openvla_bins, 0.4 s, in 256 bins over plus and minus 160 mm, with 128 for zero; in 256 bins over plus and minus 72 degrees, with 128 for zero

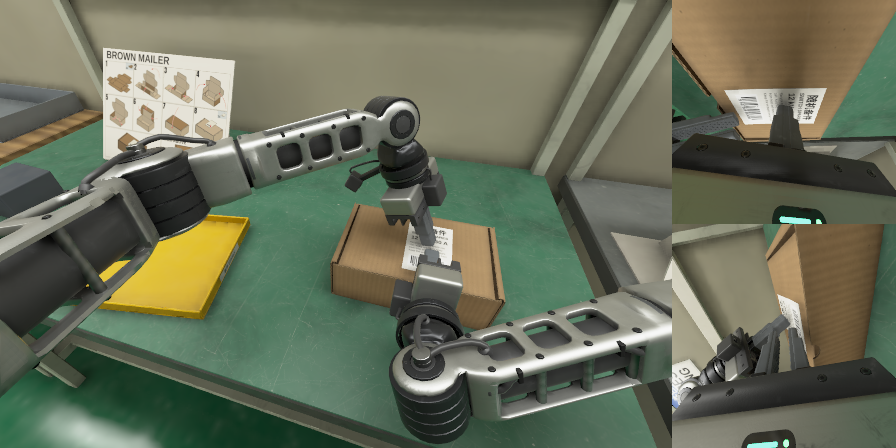R 139 58 445, 27 -42 87, -7 89 45, 14. L 154 23 506, 40 76 52, 50 -65 57, 0. Base. Head 12 41. Camera 448, 0 -75 -66

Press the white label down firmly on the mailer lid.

129 136 142 128 128 128 33 134 117 140 128 128 128 0 128 128 128 128 128
